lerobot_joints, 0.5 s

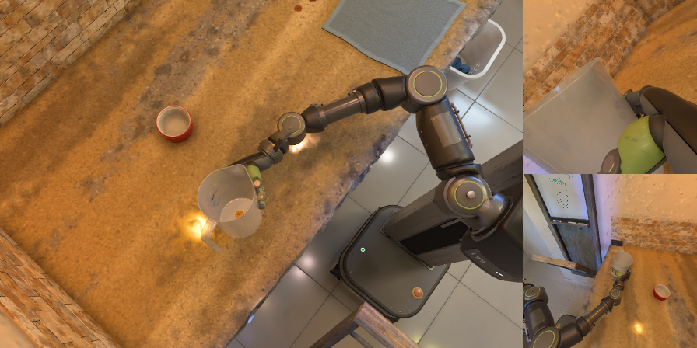R joints 76 131 94 101 4 -27 6, 390 -532 106, 83 55 -6, 53 -83 -19, 83, tips 16 -9 110, 25 107 106, 7 106 113, -11 104 109, -29 96 92. Torso joints 828. Camera 506 -355 969, -23 -19 -96, -64 77 0
{"j1.pos": 75.6, "j2.pos": 130.7, "j3.pos": 94.0, "j4.pos": 100.6, "j5.pos": 4.2, "j6.pos": -26.6, "j7.pos": 5.9, "grip.pos": 100, "thumb_x.pos": 16.0, "thumb_y.pos": -9.4, "thumb_z.pos": 110.4, "index_x.pos": 25.1, "index_y.pos": 106.9, "index_z.pos": 106.2, "middle_x.pos": 6.6, "middle_y.pos": 106.2, "middle_z.pos": 112.9, "ring_x.pos": -11.3, "ring_y.pos": 104.2, "ring_z.pos": 108.6, "little_x.pos": -29.2, "little_y.pos": 95.7, "little_z.pos": 91.6, "t1.pos": 827.8}

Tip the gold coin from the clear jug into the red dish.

{"j1.pos": 72.9, "j2.pos": 127.3, "j3.pos": 93.3, "j4.pos": 89.7, "j5.pos": 11.9, "j6.pos": -27.4, "j7.pos": 19.7, "grip.pos": 100, "thumb_x.pos": 15.3, "thumb_y.pos": 3.6, "thumb_z.pos": 111.4, "index_x.pos": 25.0, "index_y.pos": 95.7, "index_z.pos": 110.0, "middle_x.pos": 6.6, "middle_y.pos": 98.8, "middle_z.pos": 114.8, "ring_x.pos": -10.6, "ring_y.pos": 99.9, "ring_z.pos": 110.0, "little_x.pos": -29.2, "little_y.pos": 95.5, "little_z.pos": 91.7, "t1.pos": 827.8}
